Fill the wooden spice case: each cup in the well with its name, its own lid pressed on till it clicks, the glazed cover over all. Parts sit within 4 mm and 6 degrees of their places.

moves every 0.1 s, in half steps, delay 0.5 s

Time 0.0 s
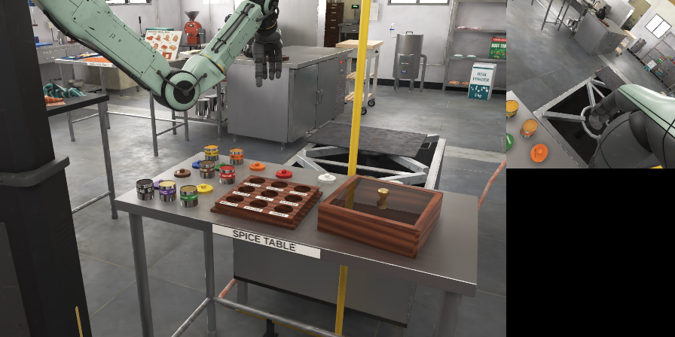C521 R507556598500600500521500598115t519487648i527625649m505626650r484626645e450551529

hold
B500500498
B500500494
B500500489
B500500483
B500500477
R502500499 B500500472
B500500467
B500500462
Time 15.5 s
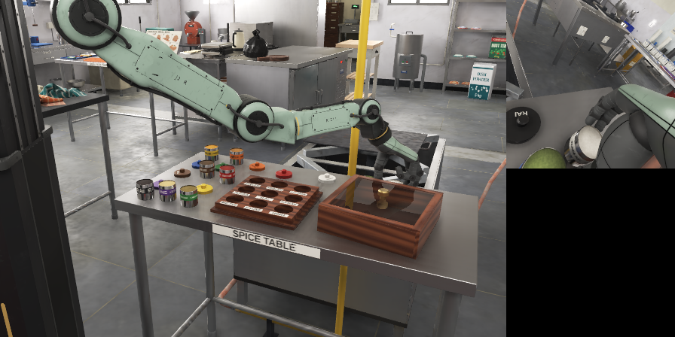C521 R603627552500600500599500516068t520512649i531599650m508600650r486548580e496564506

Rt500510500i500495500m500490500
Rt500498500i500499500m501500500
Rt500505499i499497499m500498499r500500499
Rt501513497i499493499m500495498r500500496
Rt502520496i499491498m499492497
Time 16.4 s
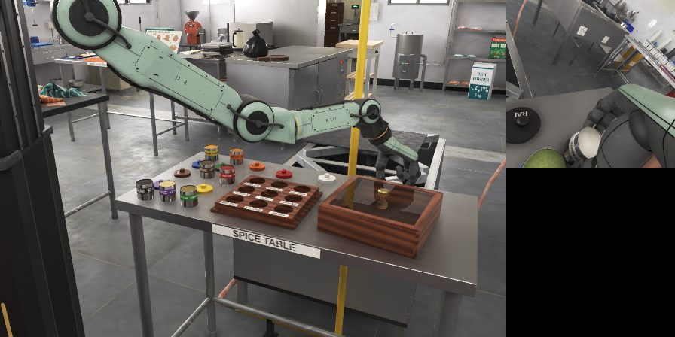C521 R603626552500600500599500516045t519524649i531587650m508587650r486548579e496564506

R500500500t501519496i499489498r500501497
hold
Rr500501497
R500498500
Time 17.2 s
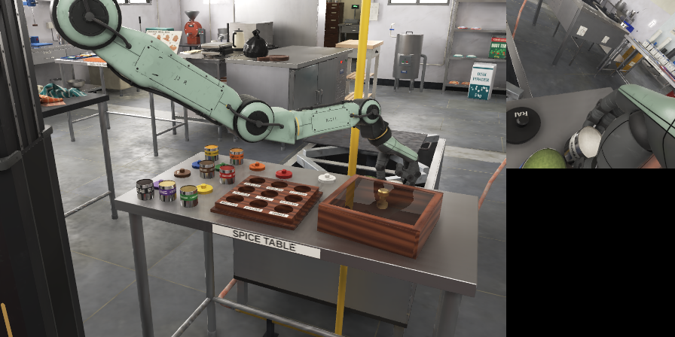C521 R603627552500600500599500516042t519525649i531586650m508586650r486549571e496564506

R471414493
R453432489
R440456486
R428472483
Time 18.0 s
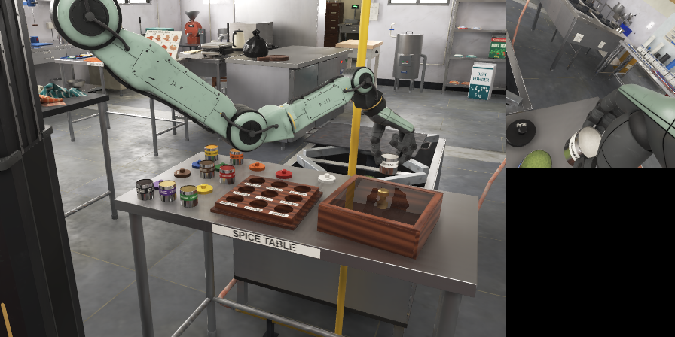C521 R595604550501600501599499516042t519525649i531586650m508586650r486551567e492569504

R393504474
R393504474
R393504474499502504500
R395506475
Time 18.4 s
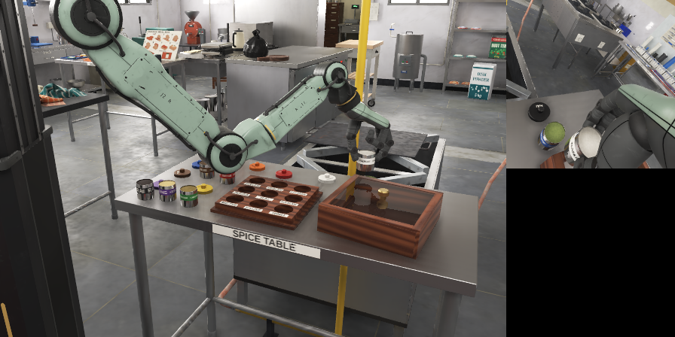C521 R576601546502600501599498516042t519525649i531586650m508586650r486551567e481582501

R397514475
R401522476t503519496r500501500
R426532482
R457540490
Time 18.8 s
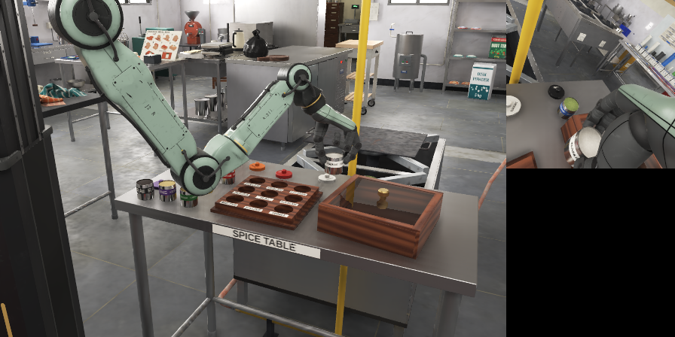C521 R553602541502600501599498516042t519525649i531586650m508586650r486551567e465594496

R482530496
hold
hold
R498498500
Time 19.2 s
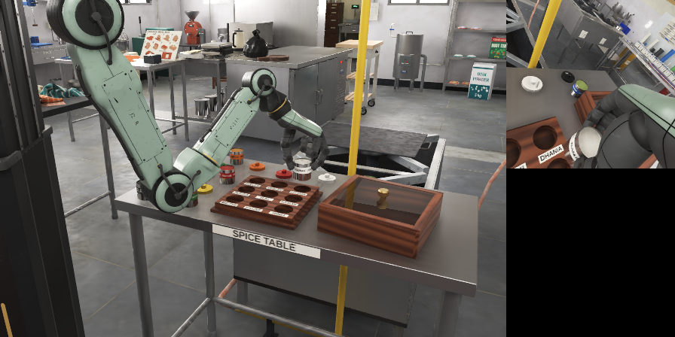C521 R531605536501600501599499515042t520525649i531586650m508586650r486552567e449602489

R498500500
R500516498
R501536494
R501542494
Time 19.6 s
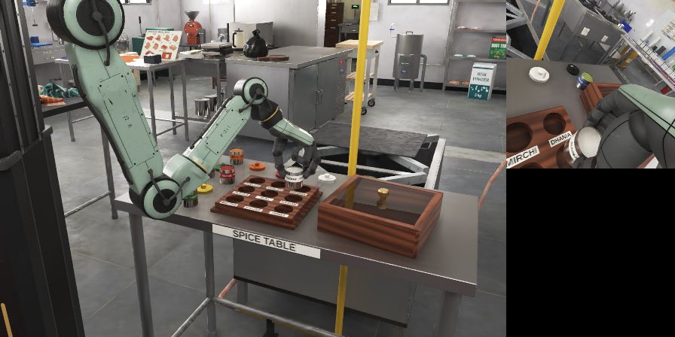C521 R528610536500600500599500515042t520525649i531586650m508586650r486552567e442604486

R500536498
R500530500
R498528500
R499524498
R500520500
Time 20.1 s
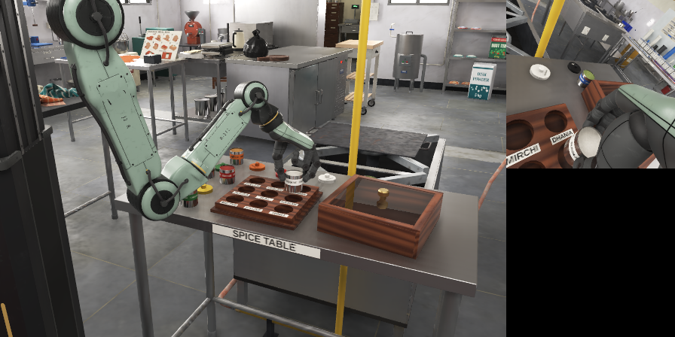C521 R527614535500600500599500515042t520525649i531586650m508586650r486552567e441605484

R500512500
hold
hold
Rt500511498i499494499m500495498
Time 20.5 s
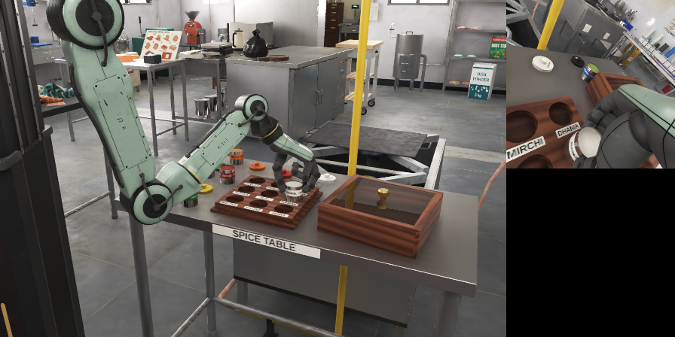C521 R527621535500600500599500515042t520525649i531586650m508586650r486552567e437605482

R500500500t500501500i500499500m500499500
R500498500t500499500i500501500m500501500
R500492500
R502466500t500500499i500501500m500501500
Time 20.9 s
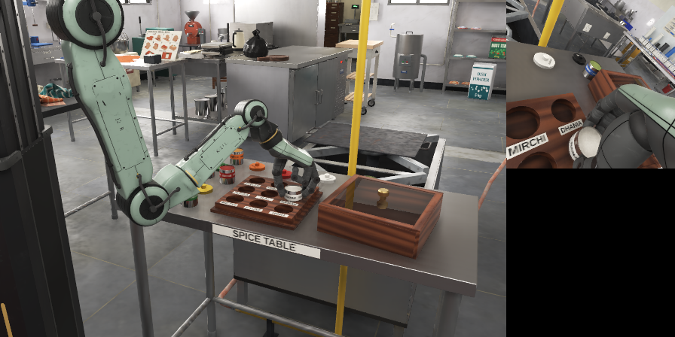C521 R527624535500600500599500515042t520525649i531586650m508586650r486552567e436606481

R508440502t500499500i500501500m500501500
R538444515t500496500i500505500m500505500
R569462531t500493500i500508500m500508500r500498505
R585476539t500491500i500510500m500510500r500496508
R589484540m500508500r500497508
R587490539t499496500r500499507
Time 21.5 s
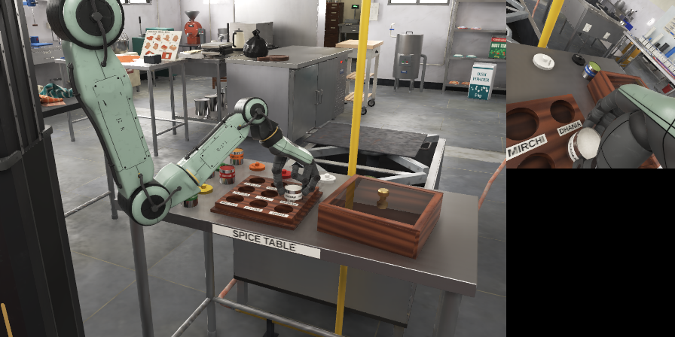C521 R528620535500600500599500515046t520522649i531588650m508587650r486552567e437605482

R588490537
R588492537r500500503
R589494540
R589496540
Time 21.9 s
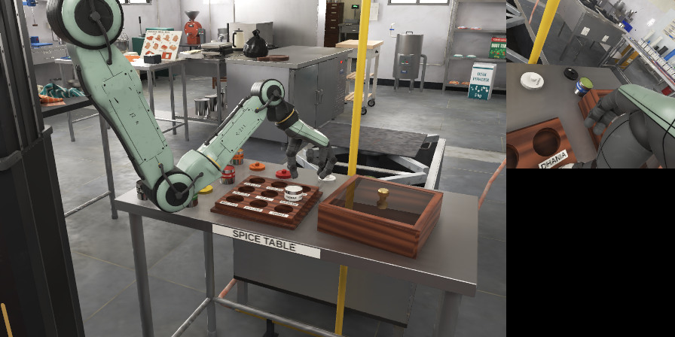C521 R540611540499600500599500515060t520516649i531596650m508595650r486550572e452601491

R587502539
R582516536
R573530532
R546540521
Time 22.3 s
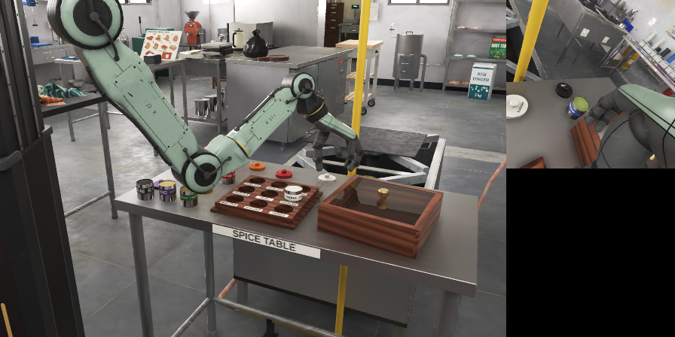C521 R560609548499600500599501515068t519513649i531599650m508600650r486549579e467592499

R520544511
R503530503
hold
hold
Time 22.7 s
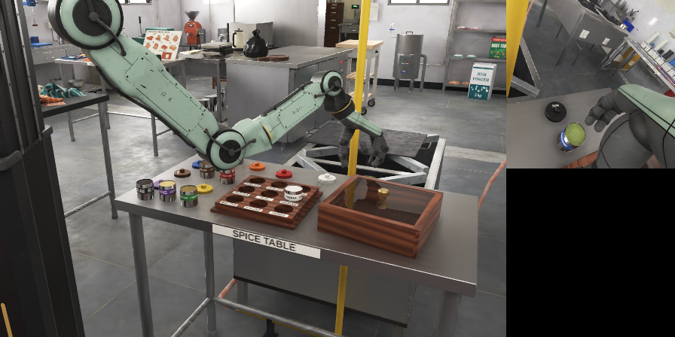C521 R579610557499600500599501515068t519512649i531599650m508600650r486548579e481580506

hold
R502524500t500502500i500499500m500498500
R504544501t500505500i500496500m500495500
R502542500t500509500i499492500m500492500
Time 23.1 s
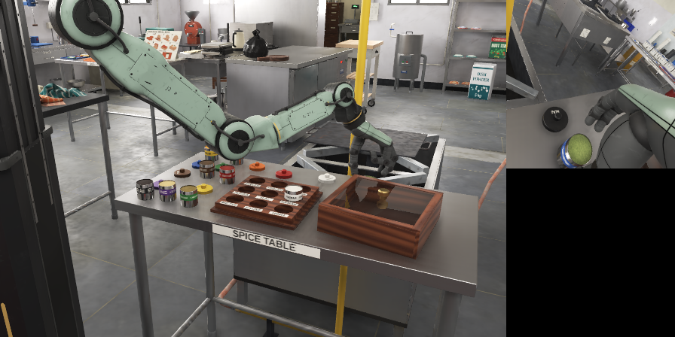C521 R586618559499600500599501515068t519512649i531599650m508600650r486548579e484576507

R502526500t500511500i500490500m500490500
R500512500t500511500i500489500m500489500
Rt500510500i500494500m500494500
Rt500496500m500499500
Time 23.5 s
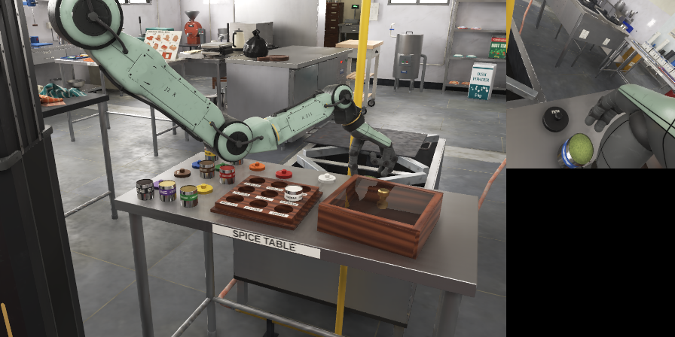C521 R586620559500600500599500515068t519513649i531599650m508600650r486548579e484577507

Rt501504499i499496499m500496498r500500499
R500498500t501512497i499492498m500493497r500500497
R500490500t502520496i499491498m500491497r500500496
R500460500t501519496
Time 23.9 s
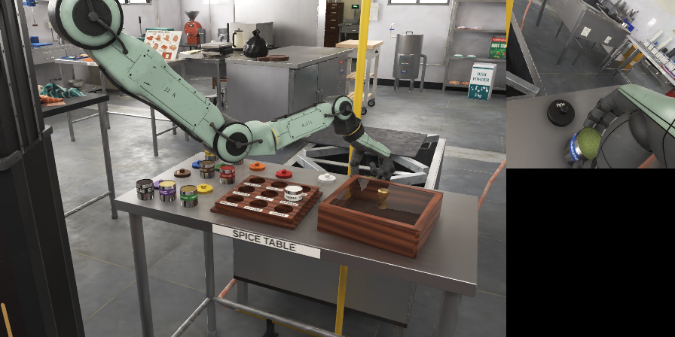C521 R586626560500600500599500515046t519523649i531588650m508589650r486548579e483577507

R497428497t501520496i499490498m499491498r500500497
R483408492500494500500r500500497
R466406486498488500500r500500497
R446428477500480502500r500501497
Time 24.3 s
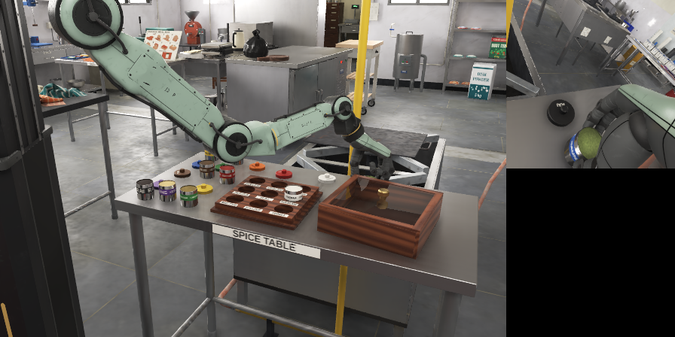C521 R586626560500600500599500515043t520524648i531586650m508586649r486548577e483577507

R429454471500474502500
R416474464500468502500t501519496r500501497
R407490459500464502500
R401500458500464502500r500501497
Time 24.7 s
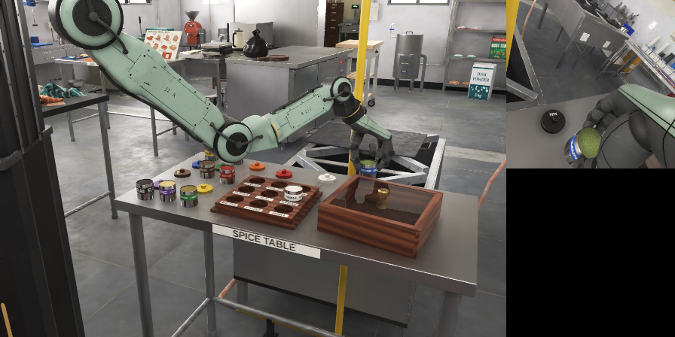C521 R584610558501600500598499518042t520524648i531586650m508586650r486548573e483577507

R399502457499464504500
R399502457499462504500
R399502457499462504500r500501499
R399502457497464503500
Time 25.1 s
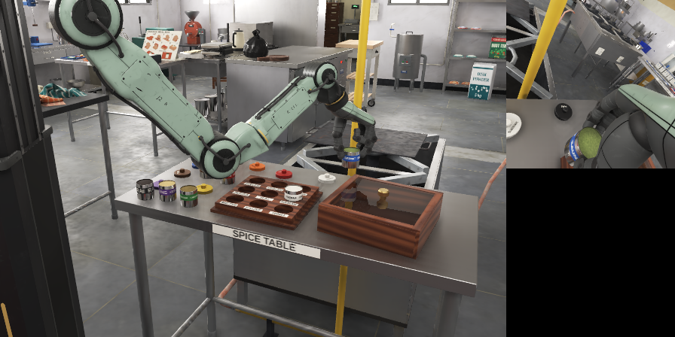C521 R567601552501600501592499538042t519524648i531586650m508586650r486550570e476585501

R401502458498464501500
R399504459500462502500
R399504457499462504500
R401510458499464504500
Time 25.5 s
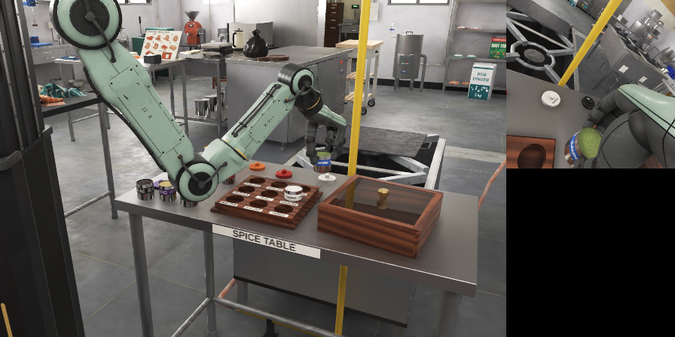C521 R545601543501600501578499562042t519524648i531586650m508586650r486551568e464595491

R405518459499464504500
R425530470499472504500
R455538483499482504500
R477530492
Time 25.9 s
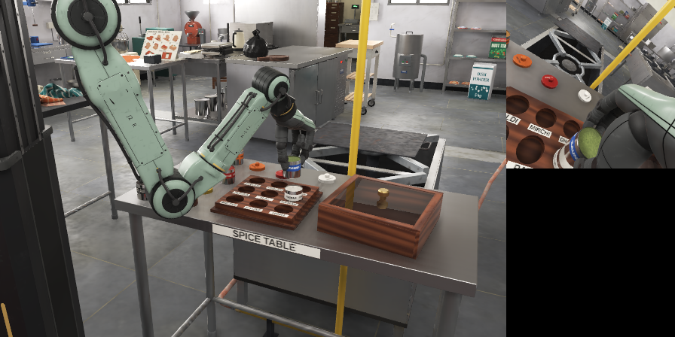C521 R523602534502600500558499581042t519524648i531586650m508586650r486551567e451602483

R493514496500498502500
hold
hold
R500518500
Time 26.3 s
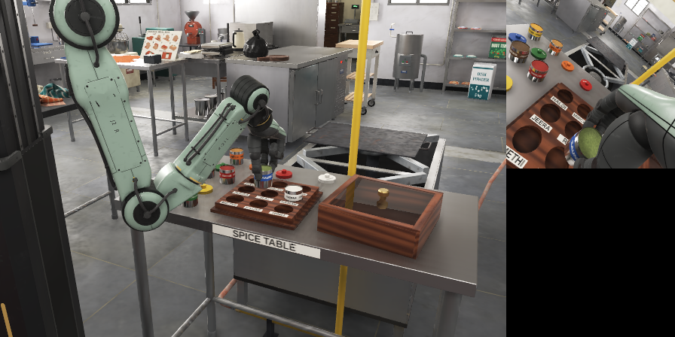C521 R505607527501600500539499592042t519524648i531586650m508586650r486551567e438606476

R500536500
R498540500
R498536500
R500530500
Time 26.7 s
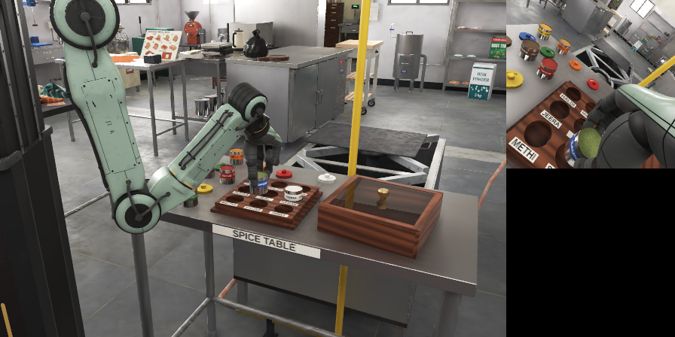C521 R503610526500600500537500593042t519524648i531586650m508586650r486551567e434607474

R500528500
R500524500
R498520500
R500510500
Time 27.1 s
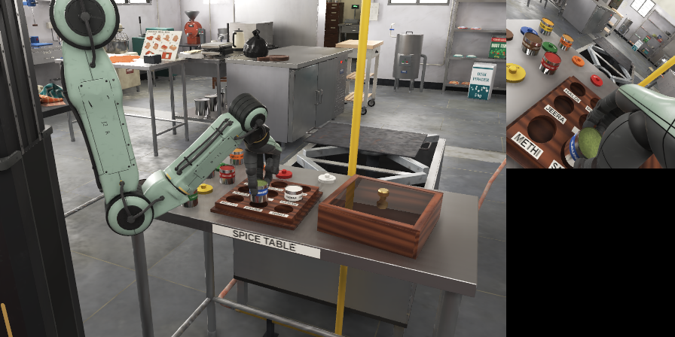C521 R503617527500600500536500593042t519524648i531586650m508586650r486551567e430607473

hold
hold
Rt500510498i499495499m500496499
R500496500t500499500i500499500m500499500
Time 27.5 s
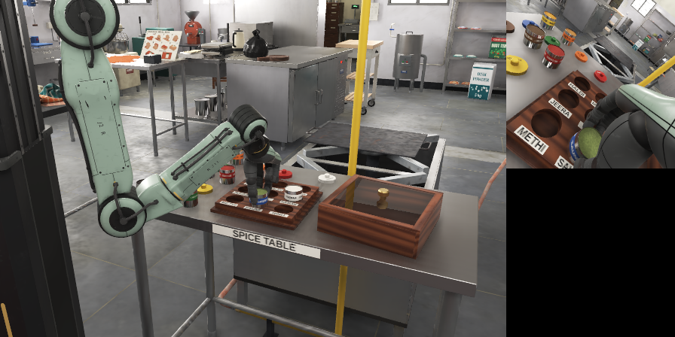C521 R503623527500600500536500593042t519524648i531586650m508586650r486551567e426607472

Ri500501500m500501500
R498490500
R494462501500498500500t500501500i500501500m500501500
R485436505500494500500t500499500i500501500m500501500
R451446515500482500500t500496500i500505500m500505500r500500501
R416470525500470500500t500492500i500509500m500509500r500498506
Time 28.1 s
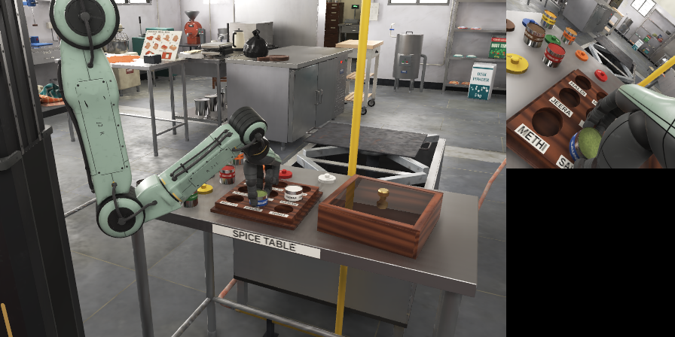C521 R503623527500600500537500593044t519523648i531586650m508586650r486551567e425607472

R396486531500464502500t500490500i500511500m500511500r500497508
R392492532500462502500t500494500r500497508
R394498530500462502500r500499506
R394502530500462502500r500500504
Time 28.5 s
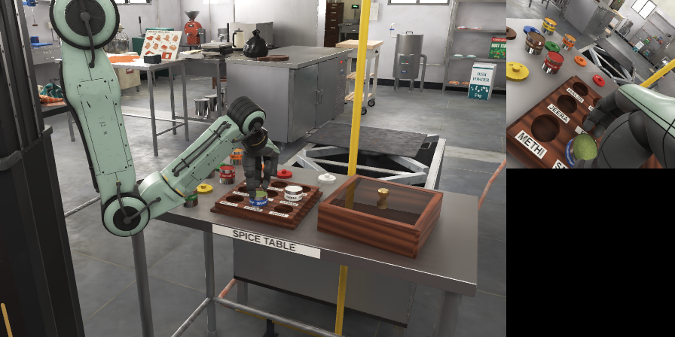C521 R501616527500600500535500594046t519523648i531587650m508588650r486551567e429607473

R396510531501462502500r500501503
R401518528501466502500
R427530520501476502500r500500501
R458538513501484502500
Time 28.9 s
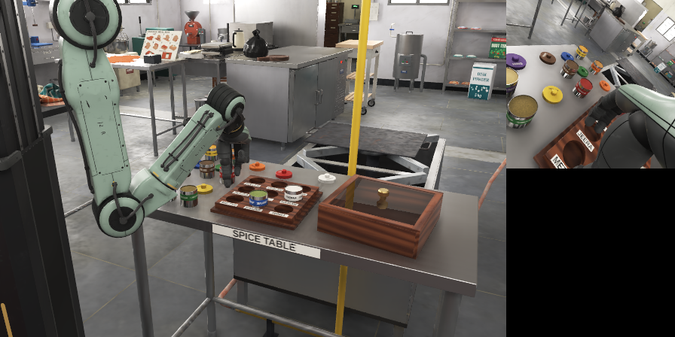C521 R481611534501600500510500599067t519513648i531599650m508599650r486548575e423608471

R482526506
R496510501
hold
R498500500
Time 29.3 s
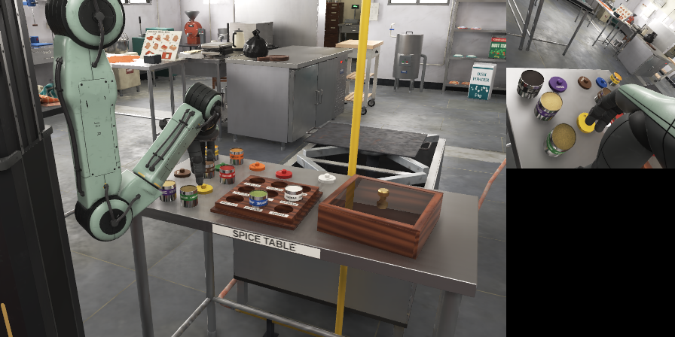C521 R459613540501600499483501599068t519513648i531600650m508600650r486549579e417607467

hold
hold
R500522500t500504500i500497500m501496500
R500544500t500508500i500493500m501493500
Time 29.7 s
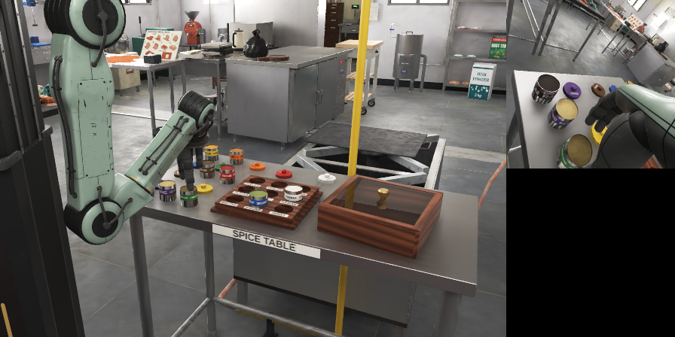C521 R453618542501600500476500597068t519513648i531600650m508600650r486548580e414607463

R500540500t500510500i500490500m500490500
R500526500t500511500i500489500m500489500
R500512500t500510500i500489500m500489500
R500504500t500497500i500494500m500495500
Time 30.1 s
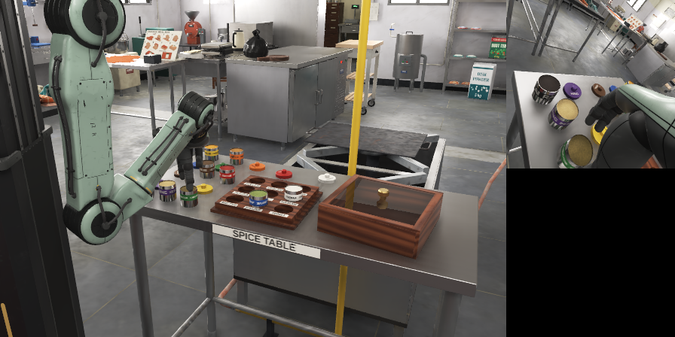C521 R453619542500600500476500597068t519513648i531600650m508600650r486548580e414607463

Rt501501499i499498499m500498499
Rt501510498i499496499m500496498r500500497
R500498500t502520497i499494499m500494498r500500496
R504490501t502520497i499493499m500493498
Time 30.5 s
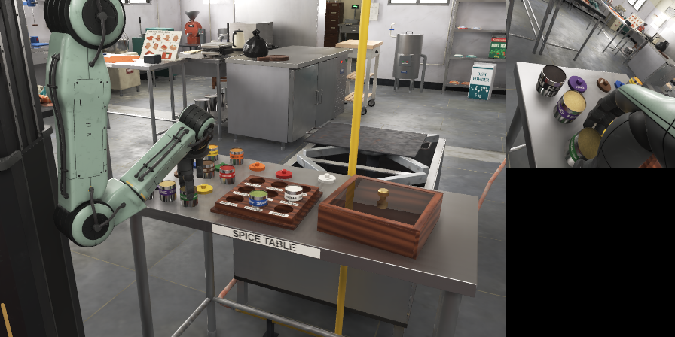C521 R453626542500600500476500597045t519524649i531588650m508588650r486548580e410606460

R516470504t501520496i499490498m499491497r500500497
R533452510i499489497m499489497r500500497
R560454516500502500500r500500497
R585466522500504502500i499489498r500501497
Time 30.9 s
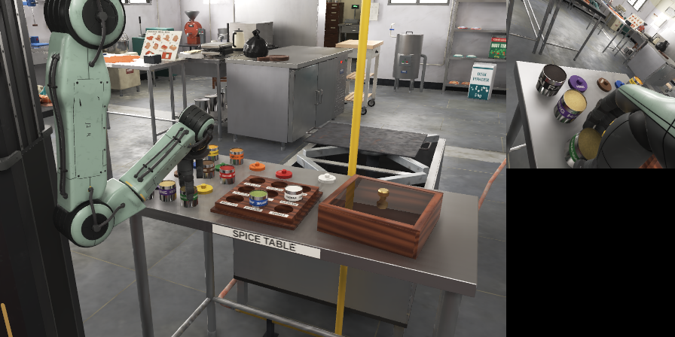C521 R453626542500600500476500597044t519523648i531586650m508586650r486548578e410606459

R597474525m500490497r500501497
R597478523500502500500
R598480521r500501497
R598482521499504498500
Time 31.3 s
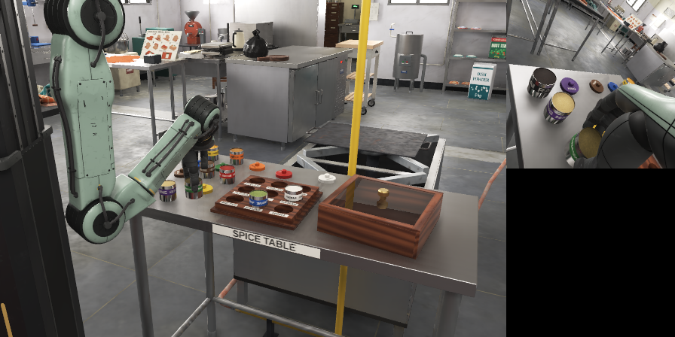C521 R458619543501600500477500597042t519525648i531586650m508586650r486548574e415607464

R596482519
R597480515500504498500r500502498
R598478511
R599478509500504498500
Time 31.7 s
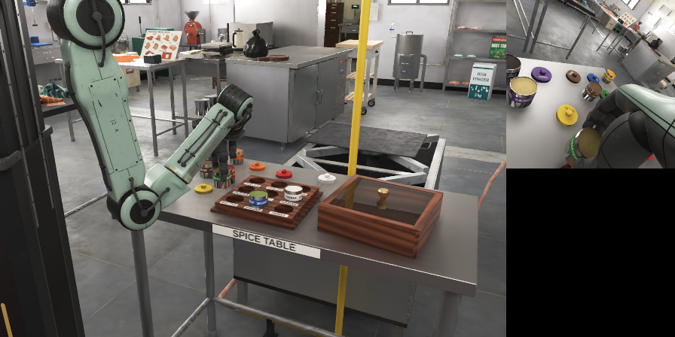C521 R479614548499600501479499598042t519525648i531585650m508586650r486549570e431607478

R599478505
R598480503500504498500
R598486501500504498500
R593498498500504498500
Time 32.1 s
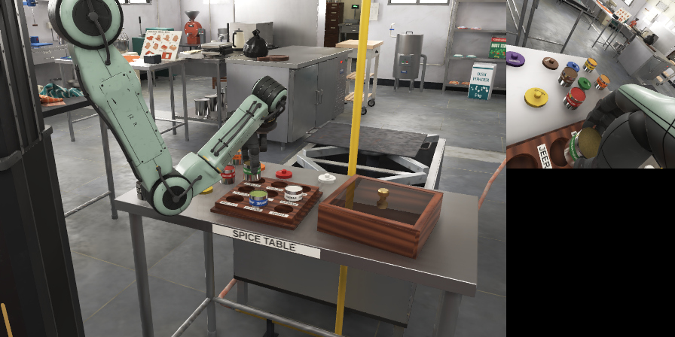C521 R504609552499600500481500598042t519525648i531585650m508586650r486552567e453600488

R566516497
R535528498
R513522499
hold
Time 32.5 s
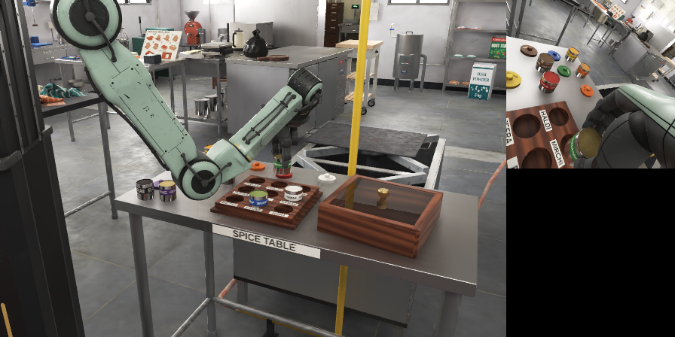C521 R523605552499600500483500599042t519525648i531585650m508586650r486552567e466594492

hold
hold
R498518501
R498536501
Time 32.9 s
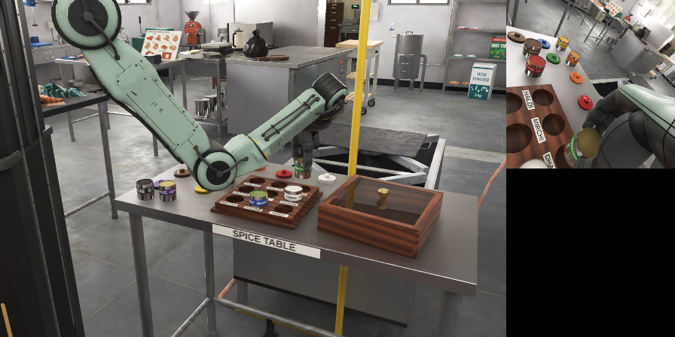C521 R536609552499600500485500599042t519525648i531585650m508586650r486552567e475589492

R498540501
R498536500
R500532500
R500528498
